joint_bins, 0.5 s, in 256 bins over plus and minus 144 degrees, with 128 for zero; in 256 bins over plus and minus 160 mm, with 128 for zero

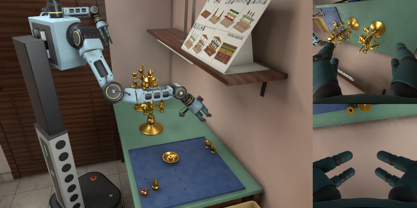R joints -6 33 29 79 24 -45 -79, 455 -663 206, 57 -44 -69, 62 79 0, 39, tips 19 -28 112, 19 27 112, -19 27 112, -19 -27 112. L joints 116 67 -111 103 132 -72 -95, 460 199 486, -2 -59 -81, 56 66 -50, 112, tips 19 66 131, 19 -66 131, -19 -66 131, -19 66 131. Torso joints 915. Base. Camera -424 -1176 782, 63 63 -45, 71 -71 -1

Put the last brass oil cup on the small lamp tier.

128 128 128 128 128 128 128 88 128 128 128 128 128 128 128 128 128 128 128 128 128 128 128 128 128 128 128 255 128 128 128 128 128 128 128 128 128 128 128 128 118 128 128 128
